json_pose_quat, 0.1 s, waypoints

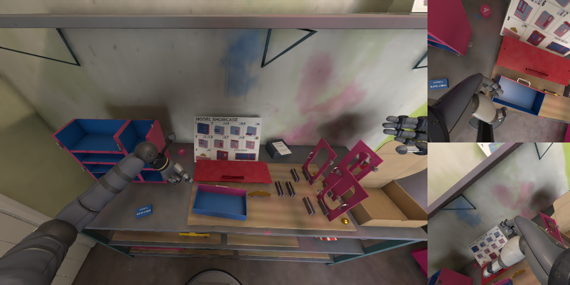R 366 -367 1386, 53 78 -33, 82 -57 -4, 96, tips 15 -12 123, 21 106 124, 4 106 125, -13 107 122, -28 104 102. L 472 114 1033, -30 -77 -56, -56 -33 76, 30, tips 15 -25 124, 23 -69 125, 6 -70 125, -10 -40 67, -22 -39 59. Base. Camera 133 2 1569, 73 2 -68, 3 -100 0
{"right": {"position": [0.366, -0.367, 1.386], "rotation": [0.282, -0.727, -0.369, -0.505], "gripper": 0.096, "thumb": [0.015, -0.012, 0.123], "index": [0.021, 0.106, 0.124], "middle": [0.004, 0.106, 0.125], "ring": [-0.013, 0.107, 0.122], "little": [-0.028, 0.104, 0.102]}, "left": {"position": [0.472, 0.114, 1.033], "rotation": [0.469, 0.815, -0.340, 0.011], "gripper": 0.030, "thumb": [0.015, -0.025, 0.124], "index": [0.023, -0.069, 0.125], "middle": [0.006, -0.070, 0.125], "ring": [-0.010, -0.040, 0.067], "little": [-0.022, -0.039, 0.059]}, "base": [0.000, 0.000, 0.000]}

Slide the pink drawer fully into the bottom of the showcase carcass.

{"left": {"position": [0.511, 0.071, 1.010], "rotation": [0.400, 0.793, -0.456, -0.054], "gripper": 0.029, "thumb": [0.015, -0.024, 0.124], "index": [0.024, -0.070, 0.126], "little": [-0.021, -0.039, 0.059]}, "base": [0.001, 0.000, 0.000]}
